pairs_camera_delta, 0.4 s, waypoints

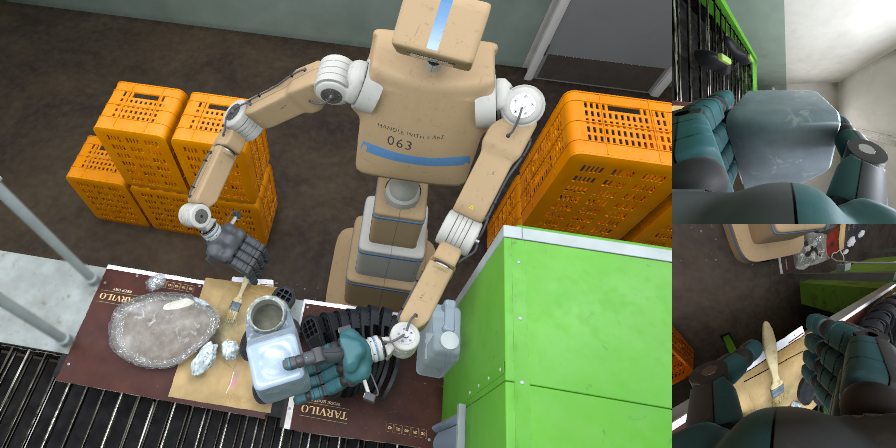R -283 142 1566, 49 63 60, 78 -1 -63, 61, tips 0 -46 181, 43 41 184, 14 41 184, -14 41 184, -43 41 184. L -91 345 1115, -96 24 -15, 0 -52 -85, 136, tips 0 82 182, 43 -80 184, 14 -80 184, -14 -80 184, -43 -80 184. Camera 1480, 2 -50 -86

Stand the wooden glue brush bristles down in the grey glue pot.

R: position x=-15 y=+6 z=+26 rotation rx=-11.0 ry=+14.9 rz=-5.8 grip=-21 thumb thumb_x=+0 thumb_y=+11 thumb_z=+0 index index_x=+0 index_y=-9 index_z=+0 middle middle_x=+0 middle_y=-9 middle_z=+0 ring ring_x=+0 ring_y=-9 ring_z=+0 little little_x=+0 little_y=-9 little_z=+0 | L: position x=+0 y=+0 z=-1 rotation rx=+0.6 ry=-0.5 rz=+0.3 grip=-15 thumb thumb_x=+0 thumb_y=-17 thumb_z=+3 index index_x=+0 index_y=+8 index_z=+2 middle middle_x=+0 middle_y=+11 middle_z=+2 ring ring_x=+0 ring_y=+11 ring_z=+2 little little_x=+0 little_y=+9 little_z=+2
